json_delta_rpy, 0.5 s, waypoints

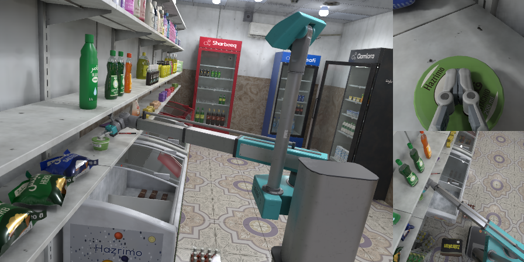R 308 1025 1193, -80 47 -37, 51 86 0, 0. Camera -1132 526 1646, 97 -1 -24, 2 -99 11

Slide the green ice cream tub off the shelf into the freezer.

{"arm": {"position": {"x": 71.0, "y": -39.2, "z": -3.2}, "rotation": {"roll": -0.3, "pitch": -0.5, "yaw": 0.0}}}
